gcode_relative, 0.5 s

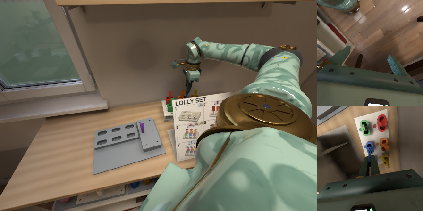R 306 -623 1014, 0 0 -100, 68 -73 0, 7. L 323 430 799, 0 0 -100, 0 100 0, 110. Base. Head -54 43. Camera 103 -67 1415, 43 -60 -68, -81 -58 0

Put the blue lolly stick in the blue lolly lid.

T1 G91 G1 X-1.7 Y-0.3 Z-15.6 A0.0 B0.0 C0.0 S0.0
